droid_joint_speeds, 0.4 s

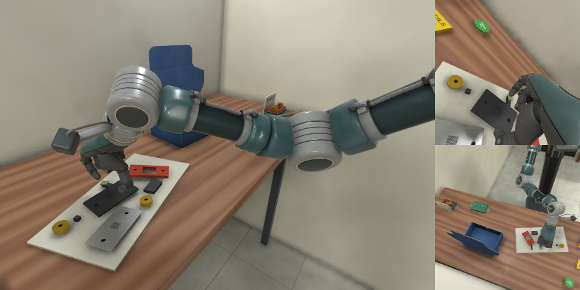R joints 45 16 -38 82 10 -84 40, 670 -102 49, 0 -8 -100, 99 -17 1, 41, tips 15 8 117, 15 85 118, 6 44 75, -10 40 66, -21 39 60. Torso joints 726. Base. Camera 346 188 345, 28 -84 -46, -94 -34 5

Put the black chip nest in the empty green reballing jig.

[-0.08, -0.02, -0.02, -0.12, -0.05, 0.17, 0.03, 0.57, 0.000, 0.000, 0.000, 0.000, 0.000, 0.000, 0.000, 0.000, 0.000, 0.000, 0.000, 0.000, 0.000, 0.000, 0.000, 0.000, 0.000, 0.000, 0.000]
